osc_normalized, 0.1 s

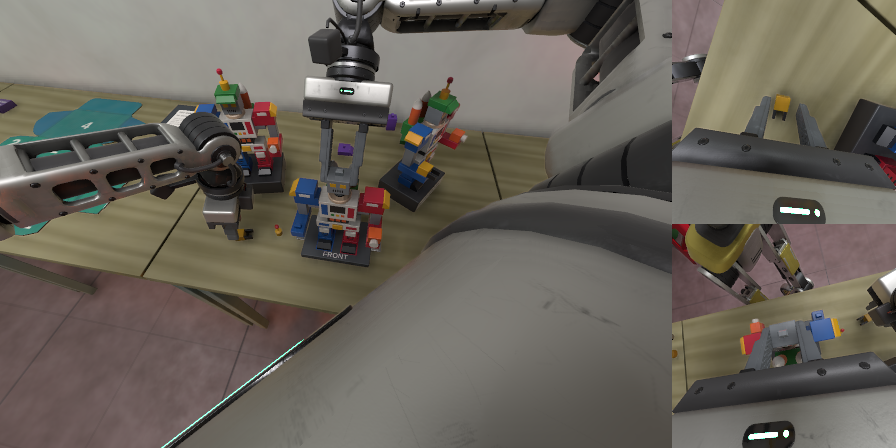R 294 -191 203, -43 44 -79, 72 70 0, 33. L 433 -21 43, 10 18 -98, 87 -49 0, 37. Base. Head -36 57. Camera 97 -41 452, 44 -32 -84, -59 -81 0

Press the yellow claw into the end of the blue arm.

[-0.001, -0.001, -0.012, 0.003, -0.019, -0.013, 0.59, 0.000, 0.000, -0.034, 0.000, 0.000, 0.000, 0.33, 0.000, 0.000, 0.000, 0.000, 0.000]
